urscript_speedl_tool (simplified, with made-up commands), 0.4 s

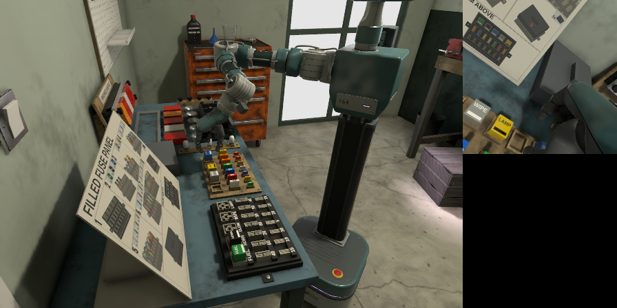R -74 469 832, -1 100 -1, -97 -2 -22, 23, tips 15 20 124, 15 73 125, 6 43 74, -10 40 66, -21 39 60. Camera 556, 0 51 86, 100 0 0

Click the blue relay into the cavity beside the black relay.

speedl(in_tool([-0.106, 0.000, 0.049, 0.00, 0.00, 0.00]), a=5)
rq_move(195)
set_thumb([0.000, 0.000, 0.000])
set_index([0.000, 0.000, 0.000])
set_middle([0.000, 0.000, 0.000])
set_ring([0.000, 0.000, 0.000])
set_little([0.000, 0.000, 0.000])
